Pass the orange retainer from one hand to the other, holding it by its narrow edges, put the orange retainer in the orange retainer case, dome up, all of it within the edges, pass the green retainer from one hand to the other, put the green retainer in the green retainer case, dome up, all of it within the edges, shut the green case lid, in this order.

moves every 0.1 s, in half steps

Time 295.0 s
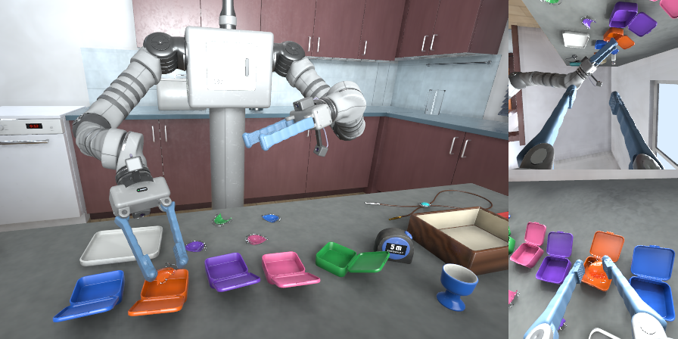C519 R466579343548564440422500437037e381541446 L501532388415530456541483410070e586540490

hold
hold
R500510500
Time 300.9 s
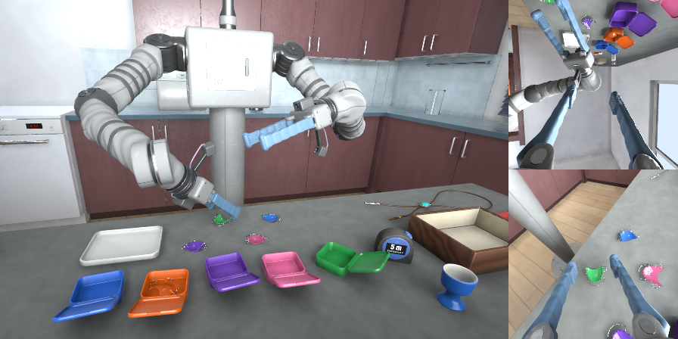C519 R483584408543566561582500443068e398522427 L501532388415530456541483410070e586540490

R506544513
R504524505
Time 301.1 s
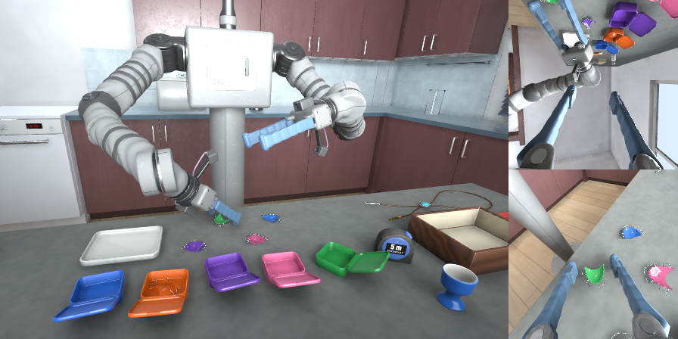C519 R484587409542567562582501443068e400524427 L501532388415530456541483410070e586540490

hold
R500502500500500500482
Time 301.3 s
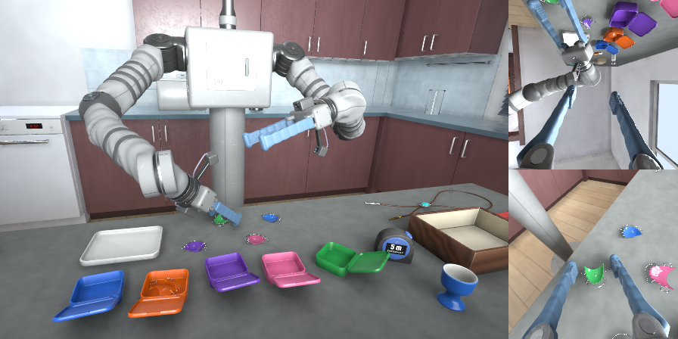C519 R484588409542567562582500443068e400524428 L501532388415530456541483410070e586540490

hold
hold
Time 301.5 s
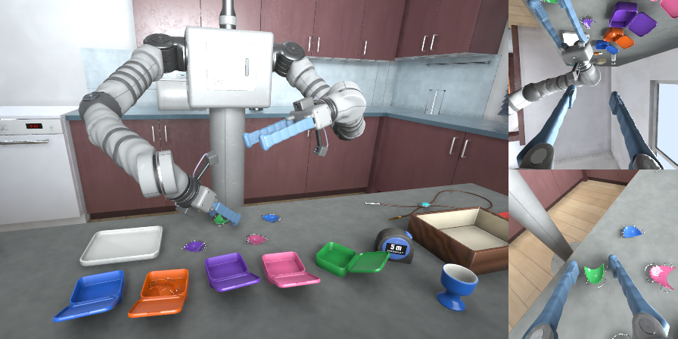C519 R484588409542567562582500443063e400524428 L501532388415530456541483410070e586540490

hold
hold
hold
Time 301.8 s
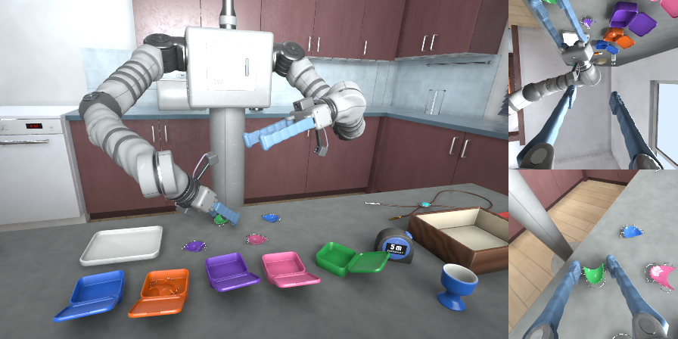C519 R484588409542567562582501443054e400524428 L501532388415530456541483410070e586540490

R500500500500500500495
hold
hold
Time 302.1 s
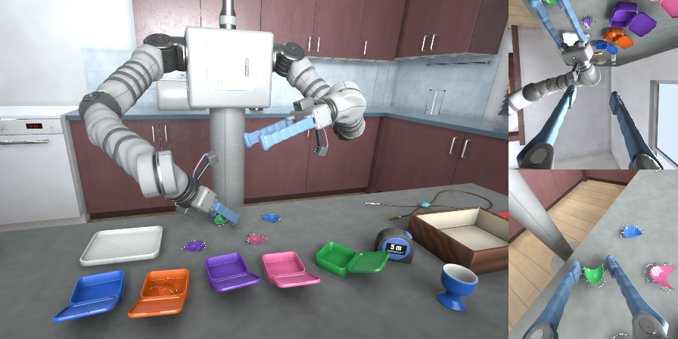C519 R484588409542567562582501443054e400524428 L501532388415530456541483410070e586540490

R502474499499500498500 L501496504497504497480
R502446501497498497500e479488500 L500494508495508495500
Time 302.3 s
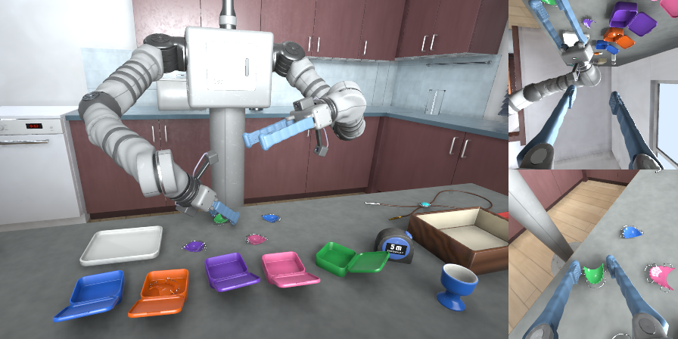C519 R484586409542566562582500443054e400524428 L501532388415530456540482410070e586540490

R505422505487494489500 L501490516490514493500
R507416509478488481500 L500488521489518491500
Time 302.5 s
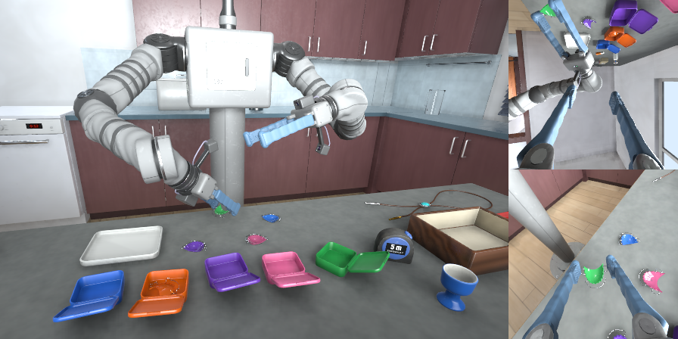C519 R484580409543568560583496445054e397523427 L501531389414531459536479409070e586539490

R510422512470486475500 L500488523487520489500
R510428514468484474500 L502488522488520489500
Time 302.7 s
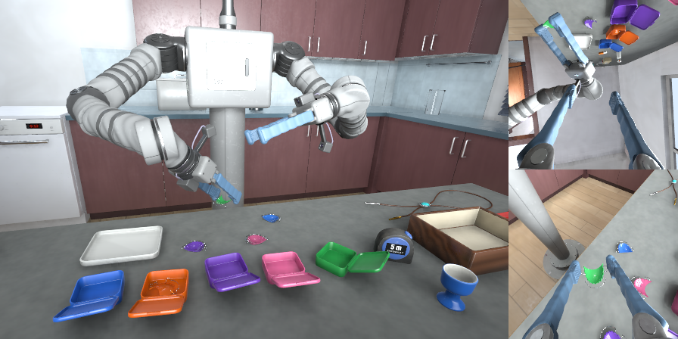C519 R485573410545570555585485449054e393521428 L501530391413532463530474408070e587538489

R513436515467484472500 L500488523487520489500
R513438515467484472500 L500486523487520489500
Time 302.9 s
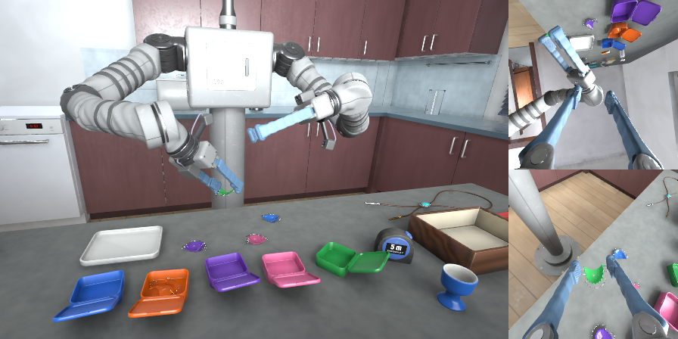C519 R486568412548572550586474455054e389520429 L501529393412533466524470408050e587537488

R513440515467484472500 L501486525487522489500
R512438513467484472500 L503488524488522489500
